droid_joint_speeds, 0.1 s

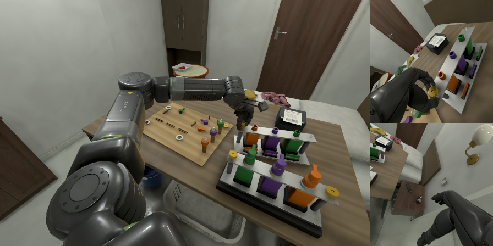R joints 14 119 15 121 107 -67 38, 364 -335 1191, 0 0 -100, 100 0 0, 96, tips 15 -12 123, 21 106 124, 4 106 125, -13 107 122, -28 104 102. L joints 97 63 -99 96 66 -59 48, 556 351 970, -1 0 -100, -99 -11 1, 28, tips 15 -25 124, 24 -69 125, 6 -68 126, -9 -41 59, -21 -41 54. Torso joints 295. Base. Head 54 37. Camera 61 70 1398, 45 65 -62, 81 -59 -3

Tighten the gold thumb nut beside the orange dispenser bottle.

[0.00, 0.00, 0.00, 0.00, 0.00, 0.00, 0.00, 0.00, 0.000, 0.000, 0.000, 0.000, 0.000, 0.000, 0.000, 0.000, 0.000, 0.000, 0.000, 0.000, 0.000, 0.000, 0.000, -0.07, -0.49, 0.05, -0.08, -0.46, -1.29, 1.98, 0.70, 0.000, 0.000, 0.000, 0.000, 0.000, 0.000, 0.000, -0.014, 0.001, -0.005, 0.000, 0.010, 0.000, 0.000, 0.000, 0.000, 0.000, 0.000, 0.00, 0.00, 0.00]
